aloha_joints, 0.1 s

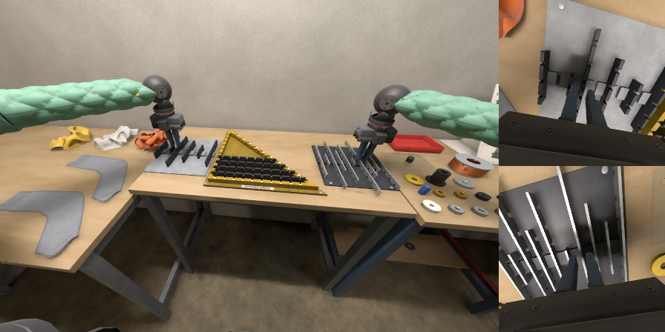R joints 99 64 -94 112 95 -92 48, 711 -366 42, 0 -1 -100, -1 -100 1, 16. L joints 109 64 -105 111 -82 89 -134, 709 382 53, 0 0 -100, 0 -100 0, 15. Torso joints 489. Base. Head 6 39. Camera 146 10 414, 77 8 -63, 11 -99 0
[1.901, 1.124, -1.834, 1.942, -1.430, 1.545, -2.339, 0.14, 1.733, 1.112, -1.649, 1.950, 1.650, -1.606, 0.842, 0.14, 0.489, 0.000, 0.000, 0.000, 0.108, 0.673]

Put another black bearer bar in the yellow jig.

[1.902, 1.121, -1.835, 1.941, -1.432, 1.551, -2.343, 0.14, 1.733, 1.112, -1.649, 1.950, 1.650, -1.606, 0.842, 0.14, 0.489, 0.000, 0.000, 0.000, 0.107, 0.673]
